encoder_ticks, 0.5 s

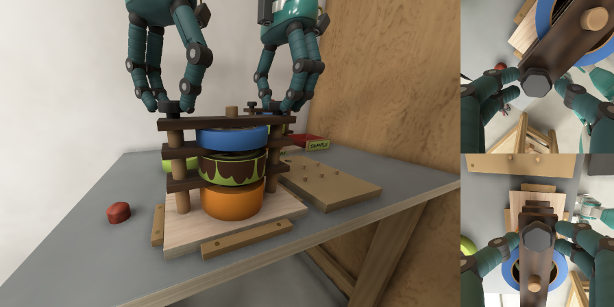R joints 119 84 -82 123 -70 88 62, 403 -226 1011, 0 0 -100, -100 -3 0, 39, tips 0 -28 145, 12 28 147, -12 27 147. L joints 123 33 -75 94 -74 92 -58, 414 -57 1013, 0 1 -100, -84 -55 0, 38, tips 0 28 145, 12 -27 147, -12 -27 146. Torso joints 431. Base. Head -25 18. Camera 188 -39 1010, 86 -39 -32, -42 -91 0
3401,2999,1116,3442,1252,3046,2756,39,0,-28,145,12,28,147,-12,27,147,3444,2420,1199,3121,1204,3093,1387,38,0,28,145,12,-27,147,-12,-27,146,431,0,0,2048,1769,2258

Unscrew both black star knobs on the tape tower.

3444,3005,1061,3444,1260,3024,3501,39,0,-29,145,12,28,147,-12,28,147,3400,2407,1256,3119,1166,3141,643,38,0,28,145,12,-27,147,-12,-27,146,431,0,0,2048,1769,2258
